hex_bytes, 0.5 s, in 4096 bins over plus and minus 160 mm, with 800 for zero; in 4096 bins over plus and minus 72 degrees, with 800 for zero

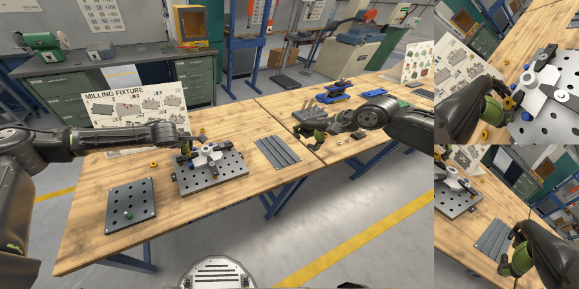R 323 404 393, 0 100 0, -43 0 90, 21, tips 16 21 106, 17 72 108, 6 44 74, -10 40 66, -21 39 60. L -126 479 412, 0 100 -1, -5 -1 -100, 34, tips 15 -23 124, 24 -71 125, 6 -72 125, -10 -41 64, -22 -39 58. Base. Head -1 46. Camera 570, 0 72 69, 100 0 0

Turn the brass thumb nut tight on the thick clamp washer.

7F77FE803800800800C7480080080080080080080080080080080080080080080080A7E38057FD8001F8A5D80080080080080080080080080080080D80D80880080E800800800800800
